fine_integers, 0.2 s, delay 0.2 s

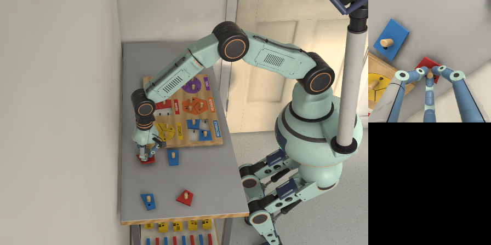R 575 110 782, 0 0 -100, 98 20 0, 9, tips 0 -12 147, 11 7 147, -11 7 146. Base. Camera 549 1224 1952, -7 -74 -67, -100 9 1
57550,11039,78197,-19851,-24313,-56,893,0,-1153,14676,1085,666,14667,-1130,670,14632,0,0,0

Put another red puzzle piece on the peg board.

57424,10349,81948,-20800,-23526,-80,0,0,-755,14470,546,337,14365,-635,363,14432,7,-14,0
